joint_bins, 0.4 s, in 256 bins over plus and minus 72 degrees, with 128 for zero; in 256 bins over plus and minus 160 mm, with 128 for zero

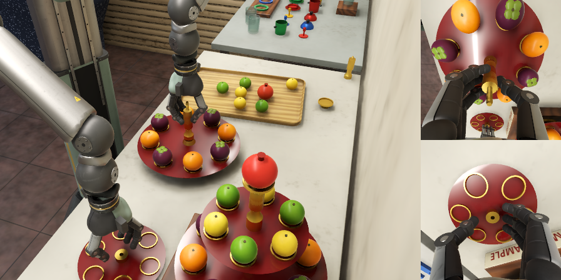R joints 79 31 -123 58 -52 11 31, 604 -333 845, 0 0 -100, -5 100 0, 43, tips 0 -32 145, 23 29 146, 0 29 146, -23 29 146. L joints 96 9 -126 102 -55 -1 23, 450 36 941, 0 0 -100, 92 39 0, 20, tips 0 17 144, 23 -10 144, 0 -20 147, -23 -9 144. Torso joints 885. Base. Camera 1129 -557 1585, -55 55 -63, 71 70 0

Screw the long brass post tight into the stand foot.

128 128 128 128 128 128 128 87 128 128 128 128 128 128 128 128 128 128 128 128 128 128 128 128 128 128 45 10 128 128 128 128 128 128 128 128 128 128 128 128 127 128 128 128
